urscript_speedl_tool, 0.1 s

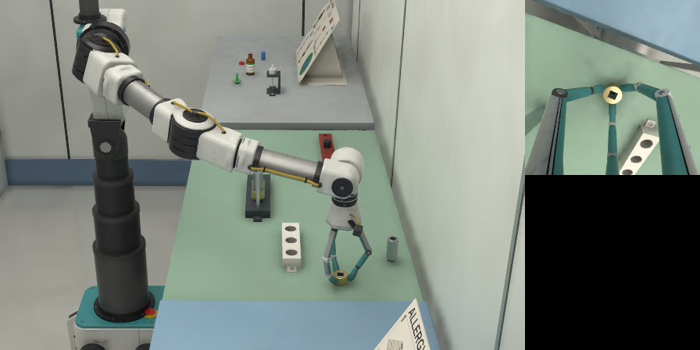R 190 1087 1660, 0 100 0, -98 0 21, 35, tips 0 -23 200, 21 12 200, -21 12 199. Base. Camera 1109, 0 44 90, 100 0 0

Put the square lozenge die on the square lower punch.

speedl(in_tool([0.000, 0.000, 0.000, 0.00, 0.00, 0.00]), a=5)
rq_move(230)
set_thumb([0.000, 0.072, -0.031])
set_index([-0.089, -0.052, -0.037])
set_middle([0.092, -0.052, -0.046])
set_base([0.000, 0.000, 0.00])
